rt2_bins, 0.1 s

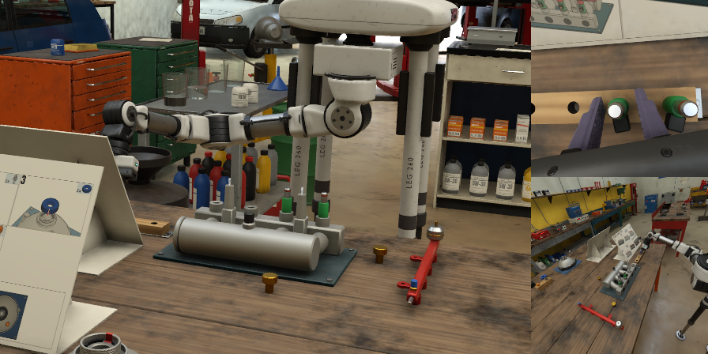R 697 -448 44, 46 7 -89, 16 -99 0, 36. Base. Camera 2263 427 575, -92 -29 -24, -31 95 4

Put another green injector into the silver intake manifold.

0 128 128 128 128 128 128 254 128 128 128
